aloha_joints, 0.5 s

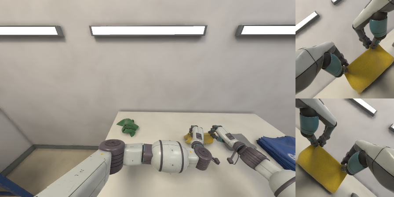R joints 5 58 -3 105 1 -5 48, 684 -481 930, 70 4 -72, 69 23 69, 0, tips 22 45 154, 30 65 156, 5 65 154. L joints 73 -1 -95 87 -25 -78 86, 685 -337 930, 70 -7 -71, -68 26 -69, 0, tips 21 -46 153, 31 -63 155, 7 -63 155. Torso joints 525. Base. Head 0 30. Camera 172 0 1525, 87 0 -50, 0 -100 0
[1.276, -0.018, -1.659, 1.522, -0.434, -1.367, 1.498, 0.00, 0.021, -0.046, 0.153, 0.031, -0.063, 0.155, 0.007, -0.063, 0.155, 0.086, 1.014, -0.059, 1.829, 0.019, -0.095, 0.830, 0.00, 0.022, 0.045, 0.154, 0.030, 0.065, 0.156, 0.005, 0.065, 0.154, 0.525, 0.000, 0.000, 0.000, 0.001, 0.522]

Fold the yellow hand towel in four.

[1.230, -0.020, -1.700, 1.526, -0.484, -1.398, 1.529, 0.00, 0.026, -0.079, 0.138, 0.028, -0.037, 0.142, 0.007, -0.051, 0.148, -0.003, 0.950, 0.000, 1.829, -0.022, -0.049, 0.801, 0.00, 0.026, 0.083, 0.136, 0.029, 0.037, 0.142, 0.007, 0.054, 0.148, 0.524, 0.000, 0.000, 0.000, 0.001, 0.524]
